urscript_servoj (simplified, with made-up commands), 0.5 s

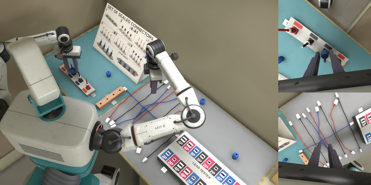R joints 125 64 -98 109 -68 107 -63, 384 -319 194, 0 0 -100, -94 -34 0, 24. L joints 97 33 -92 90 96 -92 -110, 498 154 52, 0 0 -100, -22 98 0, 34. Torso joints 249. Base. Camera -412 -464 1278, 57 15 -81, 26 -97 0
right: servoj([2.1865, 1.1231, -1.7156, 1.8957, -1.1800, 1.8741, -1.1058])
right: rq_move(207)
left: servoj([1.6884, 0.5790, -1.6109, 1.5774, 1.6674, -1.5974, -1.9252])
left: rq_move(188)
set_torso([0.249])
set_base([0.000, 0.000, 0.0000])

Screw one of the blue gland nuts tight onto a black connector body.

left: rq_move(222)
set_base([0.000, 0.000, 0.0001])
